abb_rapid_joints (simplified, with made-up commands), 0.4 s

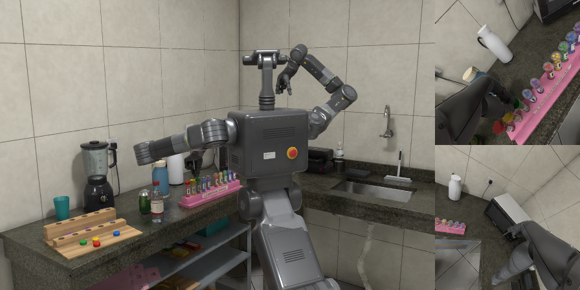R joints 126 64 -72 102 -88 106 -142, 392 -330 539, 0 0 -100, 100 0 0, 96, tips 15 -12 123, 21 106 124, 4 106 125, -13 107 122, -28 104 102. L joints 67 43 -79 121 35 -88 81, 449 137 145, 0 0 -100, -99 -10 0, 0, tips 15 -41 125, 24 -50 126, 7 -51 125, -10 -40 66, -22 -39 59. Torso joints 330. Base. Camera -1383 804 681, 90 -39 -19, -40 -92 -1
T_ROB_R: MoveAbsJ [125.8,63.6,-71.9,101.7,-87.6,106.0,-141.8], v10, fine, tool0;
T_ROB_R: g_MoveTo 96.0;
T_ROB_R: Set_thumb [15.0,-12.0,123.1];
T_ROB_R: Set_index [21.1,105.6,124.2];
T_ROB_R: Set_middle [4.0,106.3,125.3];
T_ROB_R: Set_ring [-12.5,106.7,121.6];
T_ROB_R: Set_little [-28.1,104.4,102.2];
T_ROB_L: MoveAbsJ [66.8,42.7,-78.8,120.5,35.3,-87.8,80.6], v10, fine, tool0;
T_ROB_L: g_MoveTo 0.0;
T_ROB_L: Set_thumb [15.0,-41.4,124.7];
T_ROB_L: Set_index [23.6,-50.4,125.6];
T_ROB_L: Set_middle [6.5,-51.2,125.5];
T_ROB_L: Set_ring [-10.2,-40.2,66.3];
T_ROB_L: Set_little [-21.7,-38.8,59.5];
Set_torso [329.9];
Set_base [0.0,0.0,0.0];

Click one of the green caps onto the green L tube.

T_ROB_R: MoveAbsJ [125.8,63.4,-72.0,101.4,-87.6,106.1,-141.9], v10, fine, tool0;
T_ROB_L: MoveAbsJ [65.7,42.7,-80.7,119.6,33.4,-86.1,81.4], v40, fine, tool0;
T_ROB_L: Set_thumb [15.8,-52.7,120.8];
T_ROB_L: Set_index [22.3,-44.7,123.3];
T_ROB_L: Set_middle [5.4,-45.6,122.7];
T_ROB_L: Set_ring [-10.2,-40.2,61.1];
T_ROB_L: Set_little [-20.7,-39.8,56.5];
Set_torso [328.9];
Set_base [-0.1,0.1,0.0];
